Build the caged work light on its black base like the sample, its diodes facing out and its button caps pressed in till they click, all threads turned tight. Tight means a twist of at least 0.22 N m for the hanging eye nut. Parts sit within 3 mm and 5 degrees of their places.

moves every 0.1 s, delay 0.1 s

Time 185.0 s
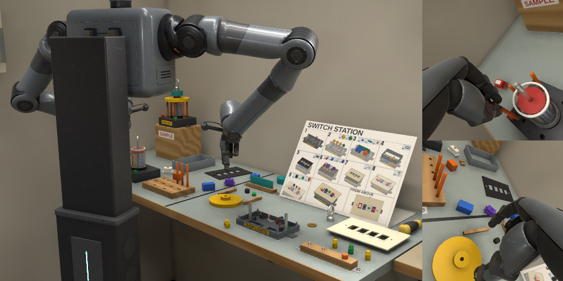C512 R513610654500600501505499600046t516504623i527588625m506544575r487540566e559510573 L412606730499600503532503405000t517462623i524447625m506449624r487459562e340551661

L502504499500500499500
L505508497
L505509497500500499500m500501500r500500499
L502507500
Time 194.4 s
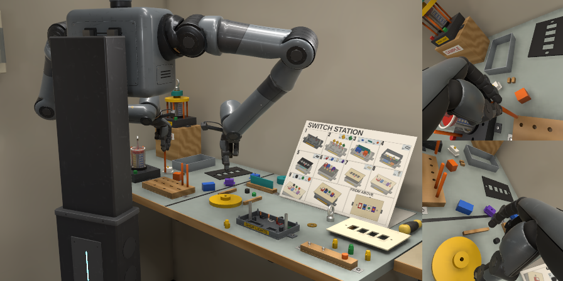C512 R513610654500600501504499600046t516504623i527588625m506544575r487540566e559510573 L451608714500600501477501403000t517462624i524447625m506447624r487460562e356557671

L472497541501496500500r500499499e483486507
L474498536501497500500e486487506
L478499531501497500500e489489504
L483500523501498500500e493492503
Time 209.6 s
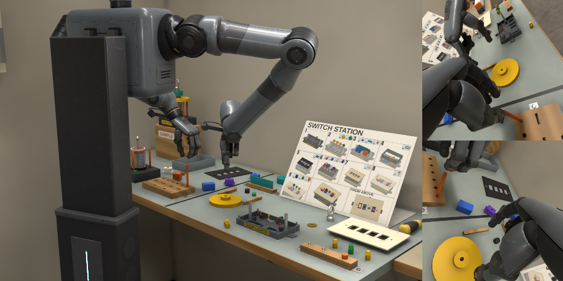C512 R514610654500600500504500600046t516504623i527588625m506544575r487540566e559510573 L476608680500600500415500553017t517470624i525436624m506436624r487460567e377523708

L499516503
L499518502
L499517501
L499515501
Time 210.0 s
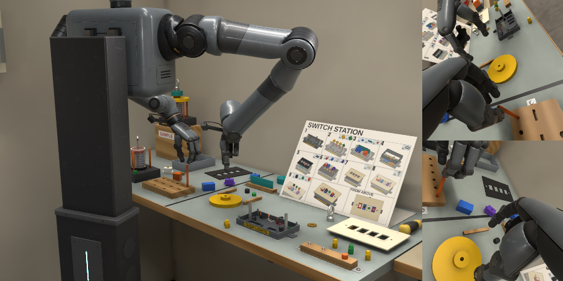C512 R513610654500600500504500600046t516504623i527588625m506544575r487540566e559510573 L476615681500600500415500553017t517470624i525436624m506436624r487460567e378526706

L500511500
L500506500
hold
hold
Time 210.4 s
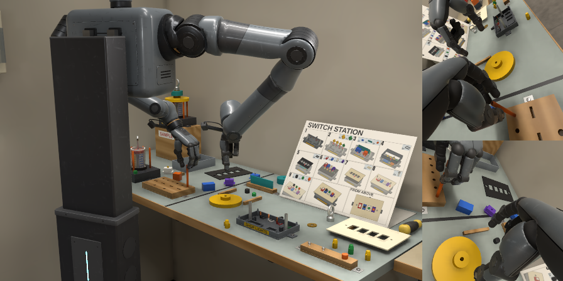C512 R514610654500600500504499600046t516504623i527588625m506544575r487540566e559510573 L476618681500600500415500553017t517470624i525436624m506436624r487460567e379528706

Lt500497500i500501500m500502500
Lt500495500i500504500m500505500
Lt500495500
Lt500495500i500504500m500505500
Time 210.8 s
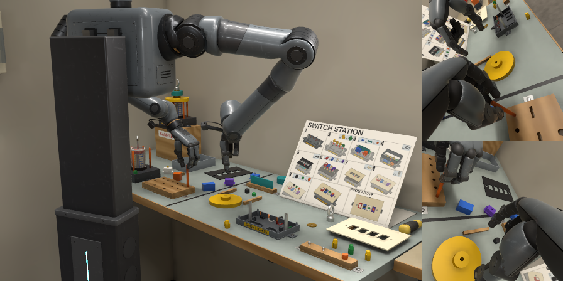C512 R513610654500600500505500600046t516504623i527588625m506544575r487540566e559510573 L476618681500600500415500553010t517466624i525439624m506440625r487460567e379528706

Lt500496500i500504500m500505500
Lt500496500i500504500m500505500
Lt500496500i500504500m500505500
Lt500495500i500504500m500504500
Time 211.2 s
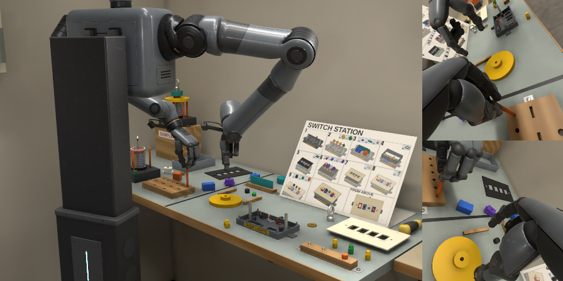C512 R513610654500600500504499600046t516504623i527588625m506544575r487540566e559510573 L476618681500600500415500553001t517462624i524443625m506446625r487460567e379528706

Lt499500500i500505500
Lt500496498i500501499m500501499r500500499
L500499500r500500497
L500491500t501493498i500501499m500503499
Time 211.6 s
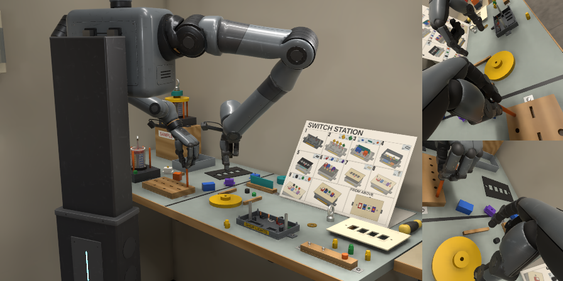C512 R513610654500600501505499600046t516504623i527588625m506544575r487540566e559510573 L476618681500600500415500553000t517461623i524444624m506447625r487460566e379528706

L499483501i500503500r500500497
L495482504500498500500
L490486510500494500500
L481491519500488500500t500496499i500504498r500499498
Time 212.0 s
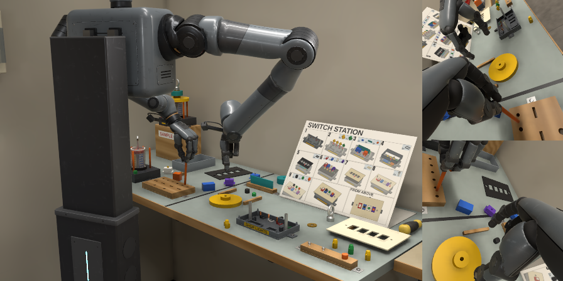C512 R514610654500600501505499600046t516504623i527588625m506544575r487540566e559510573 L473611683500600500413500550000t517460623i524444625m506449625r487460563e374524706

L473493527500484499500
L469494529499482499500
L468495530499482500500
L469496530500482500500
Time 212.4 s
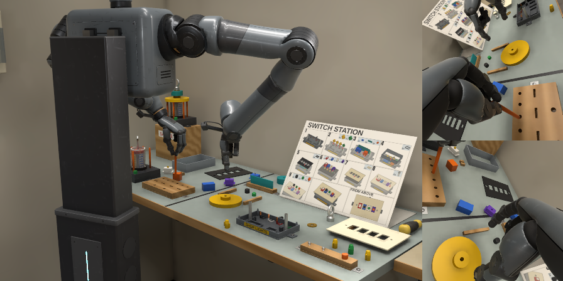C512 R513610654500600500504500600046t516504623i527588625m506544575r487540566e559510573 L461608695501600499403501525000t517460624i524444624m506449625r487459561e358521702

L470496530500481500500
L470497530500481500500
L469499530500482499500
L469500530501482499500
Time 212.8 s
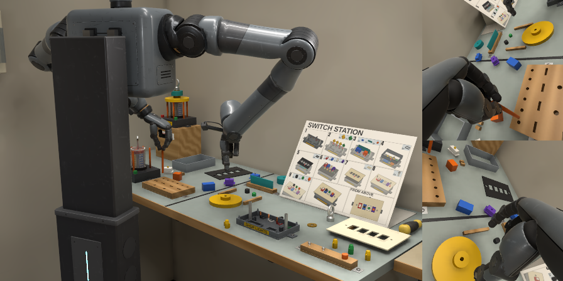C512 R514610654500600501504499600046t516504623i527588625m506544575r487540566e559510573 L447607708502600499400502497000t517460624i524444624m506449625r487459561e345518694

L469500530501482500500
L471500528500483500500
L475500525500485500500
L481500519500489500500
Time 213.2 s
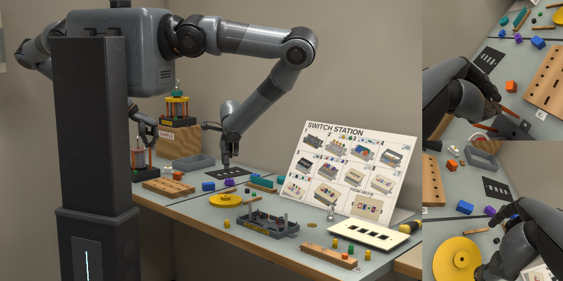C512 R513610654500600500504499600046t516504623i527588625m506544575r487540566e559510573 L434607720502600500404502471000t517460624i524444624m506449625r487459561e337516687

L488500512500493500500
L495500506501496500500
hold
L500500499
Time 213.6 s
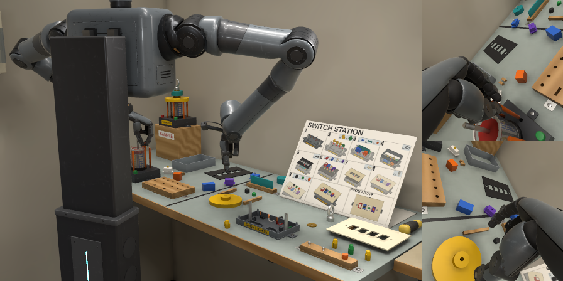C512 R513610654500600500504500600046t516504623i527588625m506544575r487540566e559510573 L431607724503600501407503465000t517460624i524444624m506449625r487459561e335516685

hold
L500501500
L499503501499500500500
L498505501
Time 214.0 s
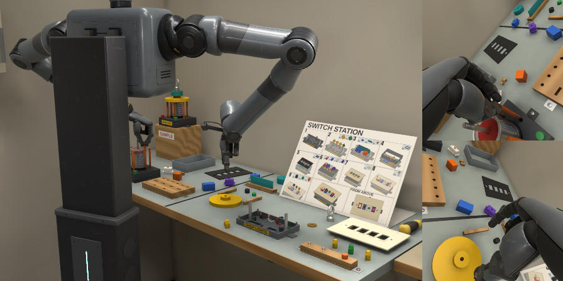C512 R513610654500600501505499600046t516504623i527588625m506544575r487540566e559510573 L431607724502600501406503465000t517460624i524444624m506449625r487459561e335516686

L499505501
L500505501500500501500
L500503500
hold
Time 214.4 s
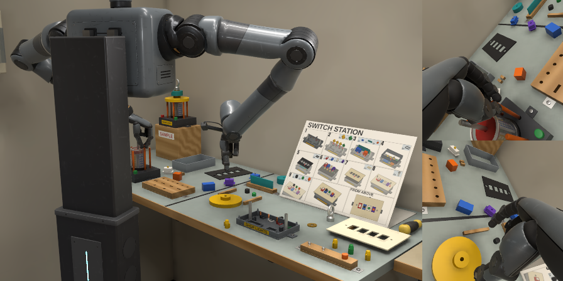C512 R513610654500600500505500600046t516504623i527588625m506544575r487540566e559510573 L431609724502600500406502465000t517460624i524444624m506449625r487459561e336517686

hold
L500500500500500499500t502495499
L499502499
L499503499
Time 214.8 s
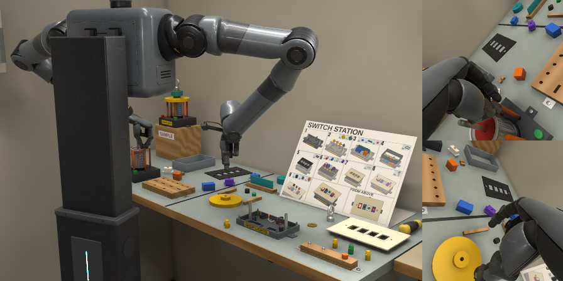C512 R513610654500600500504500600046t516504623i527588625m506544575r487540566e559510573 L431610724502600500406502465000t518460624i524444624m506449625r487459561e336518686

L500504500501500500500
L500504500
L499504500
hold
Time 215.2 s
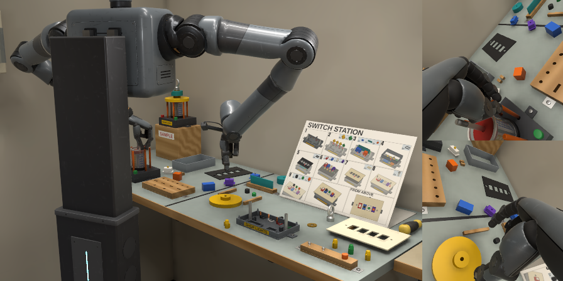C512 R513610654500600501504499600046t516504623i527588625m506544575r487540566e559510573 L431611724503600501406503465000t518460624i524444624m506449624r487459561e336519685

L499503500
Lt499496498
hold
L499502500
L499498500e501495503
L499495500
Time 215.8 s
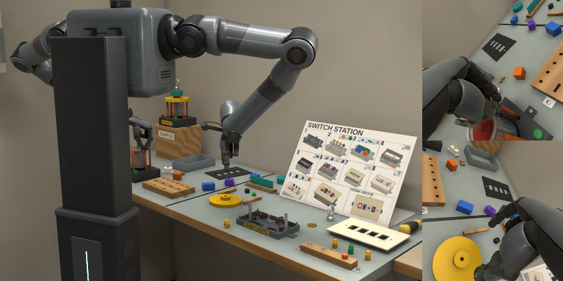C512 R513610654500600501504499600046t516504623i527588625m506544575r487540566e559510573 L431611724503600501406503465000t517460623i524444624m506449624r487459561e336518686

L500493500
L500494500
L500496500
hold
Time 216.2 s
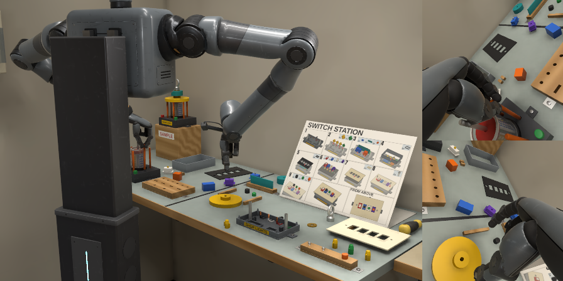C512 R513610654500600500504500600046t516504623i527588625m506544575r487540566e559510573 L431608724502600501406503465000t517460623i524444624m506449624r487459561e335516686

hold
hold
L500503500501500499500
L500505500502500498500
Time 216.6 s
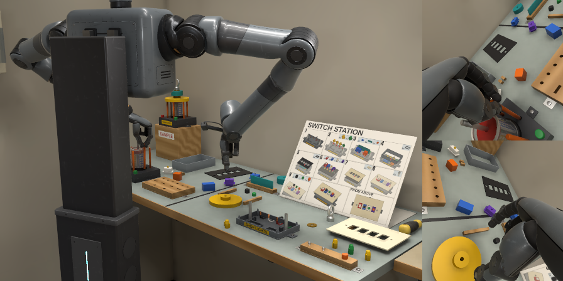C512 R514610654500600500505500600046t516504623i527588625m506544575r487540566e559510573 L431609724503600502406503465000t517460623i524444624m506449624r487459561e335517685

L499505499502500498500
L499505499
L500505500
L501504501
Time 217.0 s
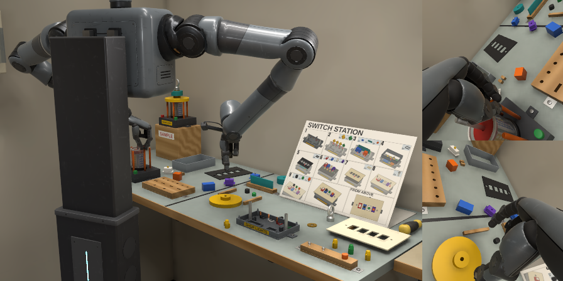C512 R513610654500600501504499600046t516504623i527588625m506544575r487540566e559510573 L430611724505600504407506465000t517460623i524444624m506449624r487459561e335519684

L500503500
hold
hold
hold
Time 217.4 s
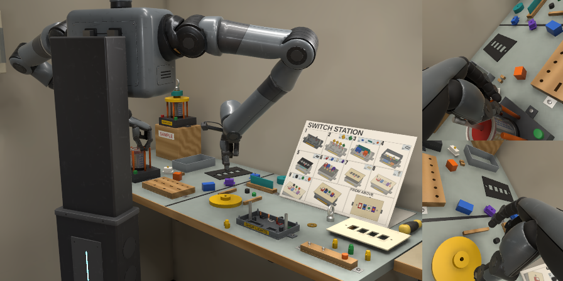C512 R514610654500600500504500600046t516504623i527588625m506544575r487540566e559510573 L430612724505600503407506465000t517460623i524444624m506449624r487459561e335520684

Ri500501500m500500501
Rt500496500i501505500m500501511
Rt500490500i501509500m500515534
Rt501486499i501515499m500538546
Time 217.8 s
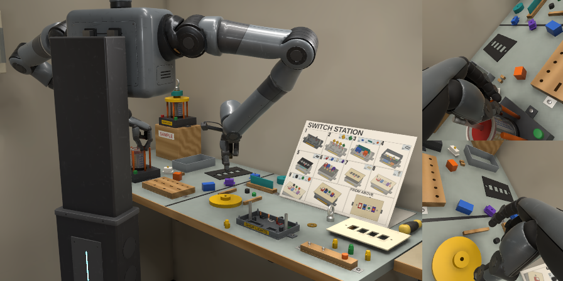C512 R513610654500600500504500600053t516499623i528593625m506545589r487540566e559510573 L430612724505600503407506465000t517460623i524444624m506449624r487459561e335520684

Rt501488498i501510499m500558536
Ri501508498m500544516
Rm500527501
Rm500512499
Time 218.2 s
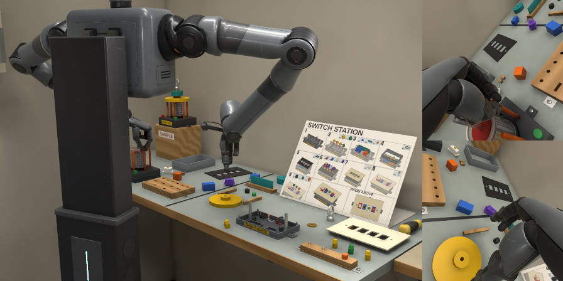C512 R513610654500600501504499600096t517488622i529604624m506600625r487540566e559510573 L430612724505600504407506465000t517460623i524444624m506449624r487459561e335520684

Rt500499500i500502499
hold
hold
R500507500t500513502i500496500m500493500 L500503500
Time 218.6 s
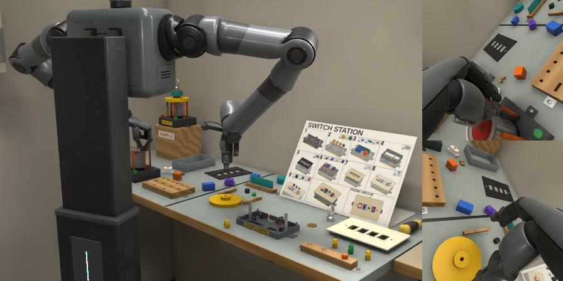C512 R513610654500600500504500600096t517487622i529602625m506607624r487540566e559510573 L430612724505600503407506465000t517460623i524444624m506449624r487459561e335520684

R500516500t500519502i499491500m500488500 L500507500
R500525500i499490499m500488500 L500508500
R500530500t500512500m500488500 L500507500
R500529500i499493499m500488500
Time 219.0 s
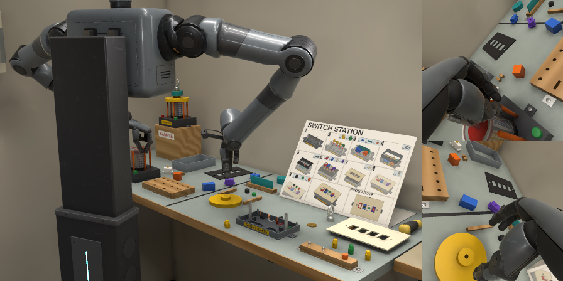C512 R514620654500600500505500600070t517506624i528591625m506593624r487540566e558518574 L430615724505600503407506465000t517460623i524444624m506449624r487459561e335522684

R499525499t500509500i499490500m500488500 L500501500t500496499i500502500
R499517499t500505500i500498500m500501500 L500500500t500499500i500499500m500498500r500500501
R500511499t500508500i500498500m500501500r500500499 Lt499506500i500496500m500492500r500501504
Rt500502500i500496500m500495500r500500501 Lt499510500i501493500m500488500r500501505
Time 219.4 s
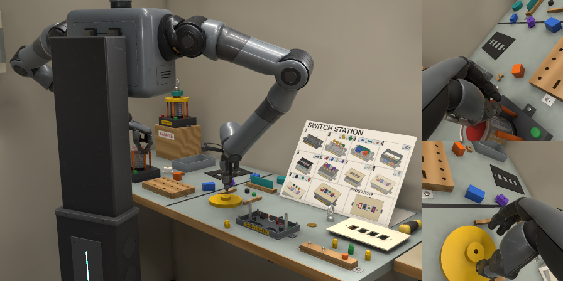C512 R513628654500600500505500600056t517514624i527585625m506587624r487540566e556524574 L430615724505600504407506465000t517460623i524442625m506447624r487459562e336523684

R500501500m500495500 Li501494500m500488500
Ri500495500m500495500r500500501 Li500495500m500491500r500500502
Rt500502500i500499500m500499500
Rt500506500i500498500m500498500r500500498 Li500499500m500500501
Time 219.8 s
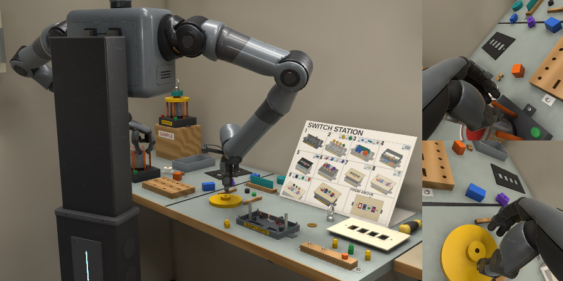C512 R513629654500600500505500600049t517515624i527580625m506581625r487540567e556525574 L430615724505600503407506465018t516469623i525435625m506435624r487460566e336523684

Rt499500500i500499500m500499500r500500499 L500498500i500501500
Rt500498500m500498500 L500490500m500502500
Rr500500501 L500480500
L500468501
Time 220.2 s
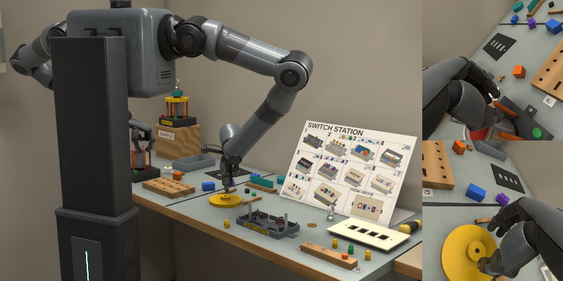C512 R513629654500600500505500600047t517515624i526579625m506579625r487540566e556525574 L430611724505600504407506465017t516470623i525436625m506436625r487460566e335519684

R500500500t500499500 L498459503500499501500
L494458508499499501500
L490464514
L485477523499500501500
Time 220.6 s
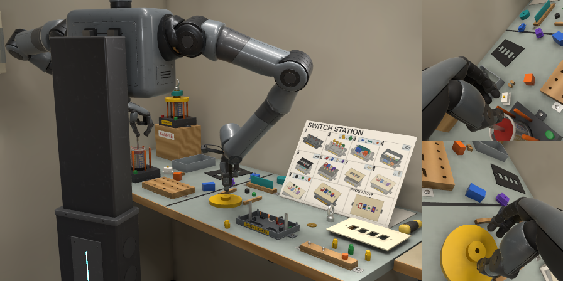C512 R513629654500600501505499600048t517515624i526579625m506579625r487540567e556525574 L428594728504600503407505464017t516470623i525436625m506437624r487460566e332504685

L480490531499499501500
L475498537499499501500
L472500541499499502500
L471500542
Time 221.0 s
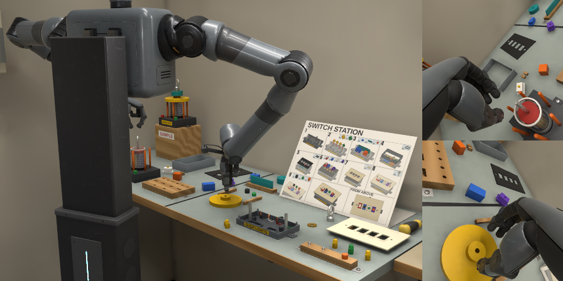C512 R513629654500600501505499600048t517515624i526579625m506579625r487540567e556525574 L417591743502600502407503462017t516470623i525436625m506437624r487460566e334497687

L471501541499499501500
L472500541499499501500
L473500539499499501500
L476500534499499501500
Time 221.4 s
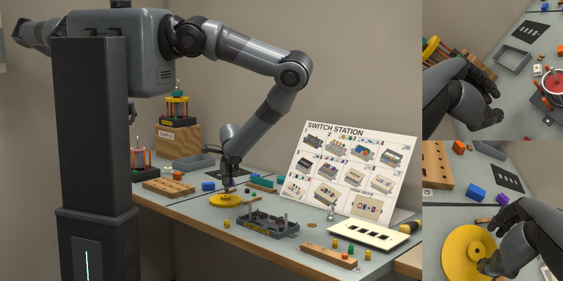C512 R513629654500600501505499600048t517515624i526579625m506579625r487540567e556525574 L405591761501600501408501461017t516470623i525436625m506437624r487460566e337499690

L481500527
L487500519
L492500512
L496500505
